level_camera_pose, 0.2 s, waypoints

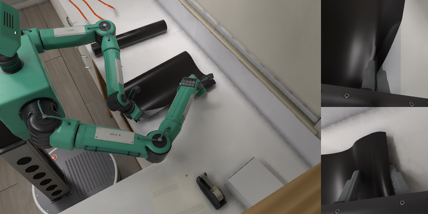R 205 1109 916, 37 73 58, 57 31 -76, 52. L -84 1106 728, 55 81 18, 55 -19 -81, 2. Camera 1134, -1 82 58, 100 1 0
R551777479537573558557531424052 L479777432555581518555481419002

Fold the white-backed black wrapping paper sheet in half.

R552778479531576557557533424052 L480777430557581515555476420020
